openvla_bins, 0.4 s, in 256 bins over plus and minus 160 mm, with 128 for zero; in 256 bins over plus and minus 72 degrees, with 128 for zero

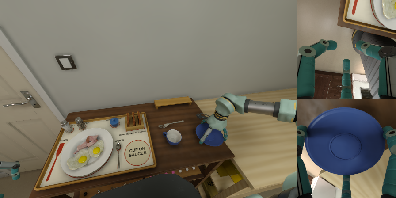R 352 200 663, 0 76 65, 79 -40 47, 142, tips 0 -83 146, 68 39 147, -68 38 147. L -481 285 380, 0 76 65, 60 -52 61, 44, tips 0 30 147, 26 -15 147, -26 -15 147. Base. Head -15 40. Camera 651, 0 -76 -64

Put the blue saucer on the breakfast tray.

59 124 109 128 164 158 231 128 128 128 129 128 128 128 128 128 128 128 128 128 128 128 79 128 128 128 128 128 128 128 128 128 128 128 128 128 128
